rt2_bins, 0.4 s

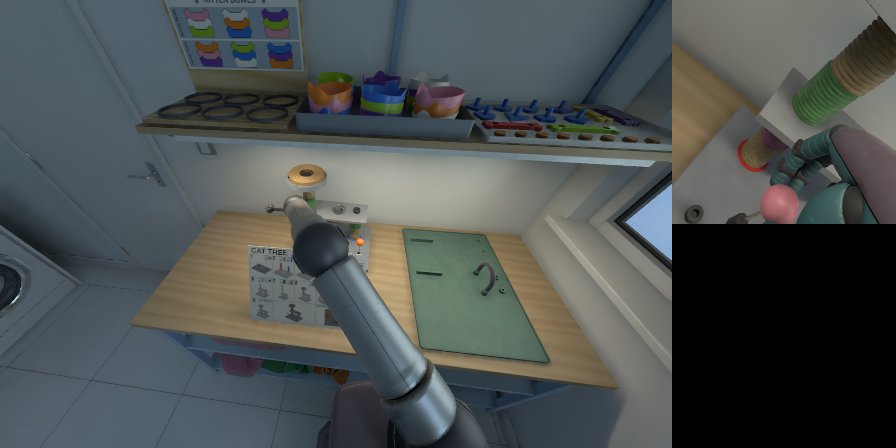R 684 375 201, 1 1 -100, 100 2 1, 26, tips 15 27 124, 24 68 125, 6 68 125, -10 43 56, -22 42 51. Base. Camera 25 165 863, 72 8 -69, 11 -99 0

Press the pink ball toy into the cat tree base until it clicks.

0 130 138 108 128 128 129 225 128 128 128 128 128 128 128 128 128 128 128 128 128 128 128 128 128 128
